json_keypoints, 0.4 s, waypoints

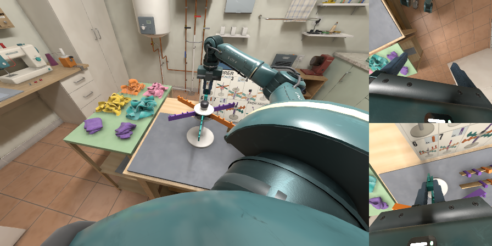R 440 -526 217, 0 0 -100, -81 -59 0, 15. L 387 228 506, 0 0 -100, 0 100 0, 110. Base. Head -42 44. Camera 90 -55 544, 54 -48 -69, -67 -74 0
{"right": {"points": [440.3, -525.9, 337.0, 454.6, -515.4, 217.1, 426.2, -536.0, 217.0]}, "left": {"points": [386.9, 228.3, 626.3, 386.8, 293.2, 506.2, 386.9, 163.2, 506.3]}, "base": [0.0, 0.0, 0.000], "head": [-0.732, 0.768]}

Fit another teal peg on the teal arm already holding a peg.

{"right": {"points": [440.5, -525.9, 337.0, 459.3, -512.3, 217.0, 422.0, -539.3, 216.9]}, "left": {"points": [386.8, 228.3, 626.3, 386.7, 293.3, 506.3, 386.8, 163.3, 506.3]}, "base": [0.4, 0.2, 0.000], "head": [-0.729, 0.767]}
